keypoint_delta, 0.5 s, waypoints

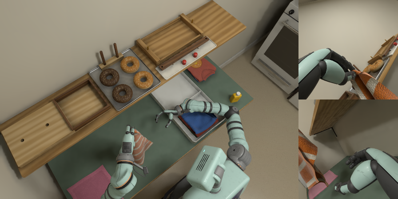R 67 1253 470, -47 24 -85, -88 -9 46, 49, tips 13 8 104, 18 70 105, 3 71 105. L -77 877 298, 2 67 74, -2 74 -67, 0, tips 15 -37 103, 18 -49 106, 4 -46 104. Base. Camera 1473, -1 89 45, 100 1 0

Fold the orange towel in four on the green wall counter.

R500500500504500498496499502t500500500i500500500m500500500 L502499499t500488495i499513494m500503499 B500500500
